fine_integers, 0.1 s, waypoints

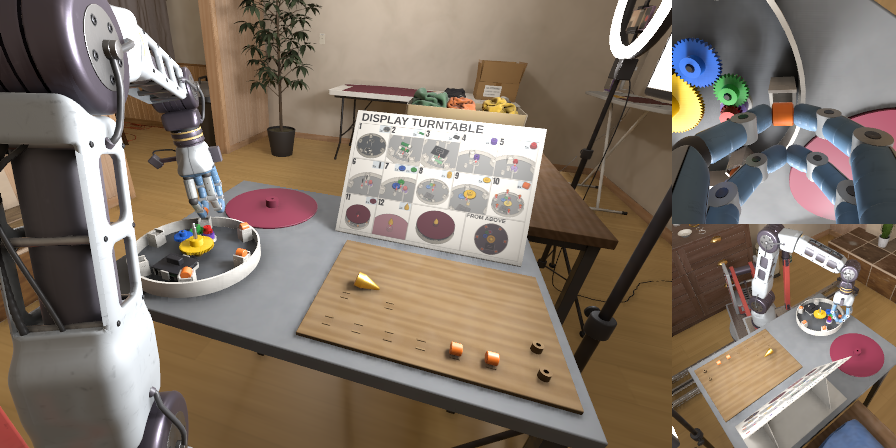R 670 294 826, 11 -11 -99, 72 69 0, 12, tips 19 -14 146, 18 14 146, -18 8 146, -18 -4 146. Base. Camera 246 -306 1168, 75 47 -48, 55 -83 5
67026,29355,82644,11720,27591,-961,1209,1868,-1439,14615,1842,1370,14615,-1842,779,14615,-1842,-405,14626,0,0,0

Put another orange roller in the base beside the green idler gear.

66938,29406,82144,11708,27603,-950,0,1868,-955,14437,1842,640,14357,-1842,14,14300,-1842,432,14226,-6,-8,-2
